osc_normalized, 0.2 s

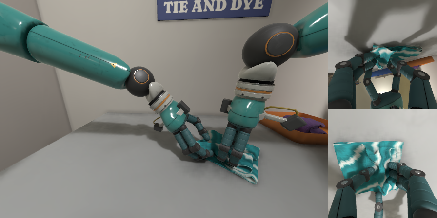R 441 -132 19, 6 8 -100, -83 55 -1, 31, tips 0 -27 145, 12 20 146, -12 23 147. L 458 -74 30, -2 -73 -69, 93 -26 25, 41, tips 0 30 145, 12 -29 147, -12 -28 146. Base. Head 6 17. Camera 195 10 207, 95 10 -29, 10 -99 0

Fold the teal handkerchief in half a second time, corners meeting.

[-0.019, 0.015, 0.006, 0.000, 0.000, 0.000, 0.22, 0.000, -0.033, -0.004, 0.000, 0.042, 0.000, 0.000, 0.025, -0.003, 0.000, 0.000, 0.000, 0.000, 0.000, 0.000, 0.33, 0.000, 0.000, 0.000, 0.000, 0.000, 0.000, 0.000, 0.000, 0.000, 0.000, 0.000, 0.000, 0.000, 0.000]
